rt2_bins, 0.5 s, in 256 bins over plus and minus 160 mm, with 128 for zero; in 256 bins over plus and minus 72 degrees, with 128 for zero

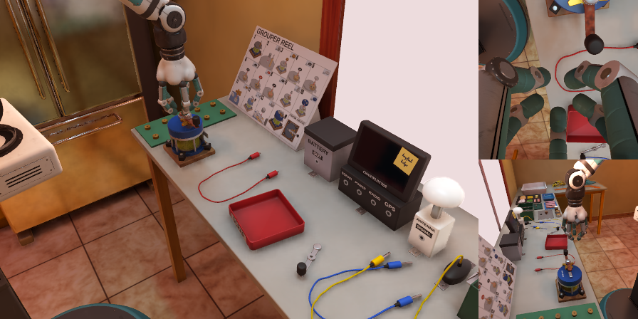R 522 -67 239, 0 0 -100, 31 -95 0, 32, tips 0 -26 146, 22 -7 145, 14 19 145, -14 19 145, -22 -7 145. Camera -23 -933 810, 52 61 -60, 73 -68 -5

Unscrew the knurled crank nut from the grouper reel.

0 154 158 116 128 128 60 196 128 123 132 139 124 134 135 137 134 121 137 134 117 124 134
